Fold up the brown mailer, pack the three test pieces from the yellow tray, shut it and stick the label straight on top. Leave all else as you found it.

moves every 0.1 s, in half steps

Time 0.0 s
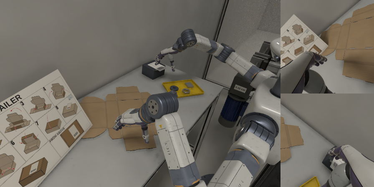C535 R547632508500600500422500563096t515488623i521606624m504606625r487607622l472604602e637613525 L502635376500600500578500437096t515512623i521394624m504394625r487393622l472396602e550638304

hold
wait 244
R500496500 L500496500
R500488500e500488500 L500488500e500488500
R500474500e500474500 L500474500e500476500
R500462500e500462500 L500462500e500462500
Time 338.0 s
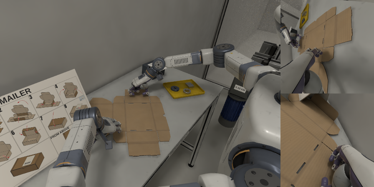C535 R509666477500600500401500486028t516517607i516577608m506543574r490541566l478539559e609593469 L470660387470595513430488429096t515536606i521370607m504369608r487369604l469375583e471597285

R485524476 L474538512
R496524491500504500500 L492532506501498502500
R500524500 L498528501
R501524502 L500528500
R502522499 L500530500
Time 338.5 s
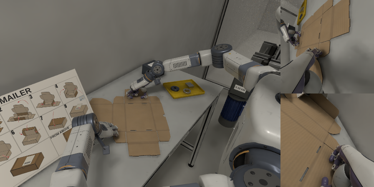C535 R507670475499600500401499490027t515518606i516576607m506543574r490541566l478539559e607594468 L468667388470594514431488428096t515536606i520369606m504369608r487369604l469375583e472602287

Ri500501501 L498530501
Rt501498500 L498528501
L498524501
R501520502t502498500 Li504505504m502502502
Li504506505m502503502
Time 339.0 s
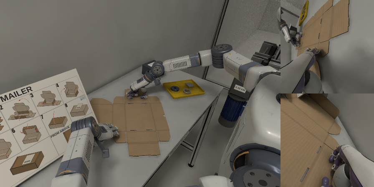C535 R507670475499600500401499490027t515518606i516576607m506543574r490541566l478539559e606594468 L468669388472594517431492428096t515536606i518367604m503368607r487369604l469375583e472604286

Ri499502502 Li505506505
Rt502497501 Li505507506m502504503
R510520500499502498500 L498518501491504504500i505508506
R522520496499504498500t503497501 L501518502491506504500i506508506m502504503
R532520493499506498500i500503502 L503520500492508506500i506508506
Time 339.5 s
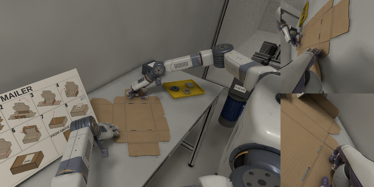C535 R509670474499600500400499492028t516518607i516578608m506543574r490541566l478539559e608594469 L468669389472594518430493429096t515536606i519368605m503369608r487369604l469375583e472604287

R537520492499508496500i500501501 L506520501492508506500i506508506m503503502e498492514
R538520491499508496500t502496501 L507520500490510507500i506508506
R537520492499508496500i500498501 L506520501489510506500i507509506
R537520492499508498500 L508520501491510504500
R537520492500508497500t500496500i500498501 L507522502492510506500i508509506
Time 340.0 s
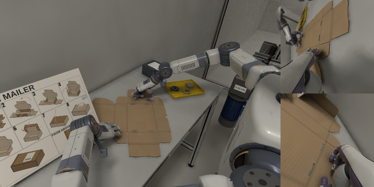C535 R516670472498600501400498499028t517518607i516578608m506543574r490541566l478539559e615591469 L470668389474594520425493434096t515536606i519370606m505371609r487369604l469375583e472604288

R537520492499508496500i500498500 L506520501490512507500i508508506
R537520492498508497500e523492500 L506520501490512507500m501501501
R528520494i500498500e520494500 L504522499i508508506
Li508508506m500500501
Rt500495500 Lm499500500
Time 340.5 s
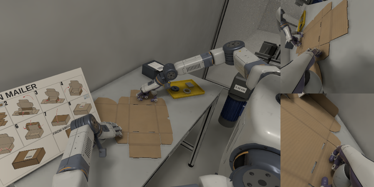C535 R521670470499600500400499503027t516518607i516576608m506543574r490541566l478539559e621589469 L471668390475594522422493438096t515536606i520370607m505371609r487369604l469375583e472605289

Rt501495500 Li508509506
hold
Li509510506m500499499
R505510504t501495500 L500512497
R505492504i500501500 L504494495
R505472504 L509478486
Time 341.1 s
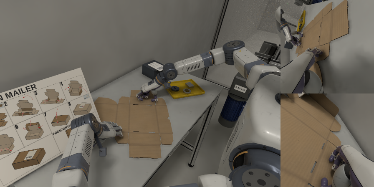C535 R522669470500600500400500503030t516515607i516576608m506543574r490541566l478539559e621589469 L472668390475595520422492438096t515536606i524371607m504370608r487369604l469375583e472604289

R501456502 L518466474
R499456498t500502499 L528460464i504504503
Rt499503499 L539460455i495495497
L535470461i492492495e500472460
R501502502 L520484477e500482477
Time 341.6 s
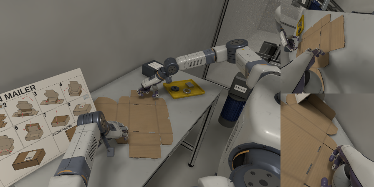C535 R522662470500600500400500503029t516516607i516577608m506543574r490541566l478539559e624587469 L478659381472594518422488439096t515536606i525374610m504369608r487369604l469375583e471598280

hold
hold
hold
Li500499499
hold
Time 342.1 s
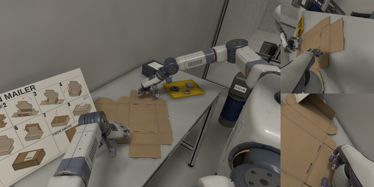C535 R522662470500600500400500503029t516517607i516577608m506543574r490541566l478539559e624587469 L479658380472594518422488439096t515536606i521371607m504369608r487369604l469375583e472597279

hold
hold
hold
hold
hold
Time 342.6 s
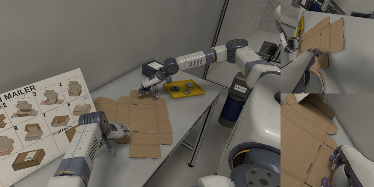C535 R522662470500600500400500503029t516517607i516577608m506543574r490541566l478539559e624587469 L479658380472594518422488439096t515536606i522370607m504369608r487369604l469375583e472597279

hold
hold
hold
hold
hold
